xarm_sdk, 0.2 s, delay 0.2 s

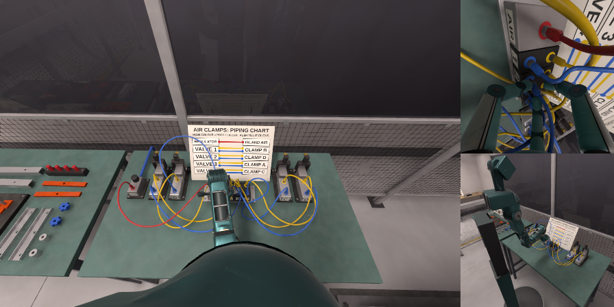R 504 110 89, 58 -19 -79, 75 -24 61, 25, tips 0 -19 152, 19 11 153, -19 11 153. Base. Head 13 51. Camera 104 17 869, 61 14 -78, 22 -97 0
arm.set_servo_cartesian([503.5, 110.2, 88.7, 142.2, 0.1, 71.9])
arm.set_gripper_position(146)
arm.move_thumb(0.0, -19.3, 152.4)
arm.move_index(19.0, 10.9, 152.8)
arm.move_middle(-19.0, 10.9, 152.9)
base.move(0.0, 0.0, 0.0)
head.move(12.9, 50.9)

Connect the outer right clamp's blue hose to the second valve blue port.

arm.set_servo_cartesian([504.9, 109.4, 88.8, 143.1, -0.2, 71.7])
arm.set_gripper_position(151)
arm.move_thumb(0.0, -20.1, 152.3)
arm.move_index(17.9, 10.2, 152.0)
arm.move_middle(-20.1, 11.2, 153.2)
head.move(13.0, 50.9)
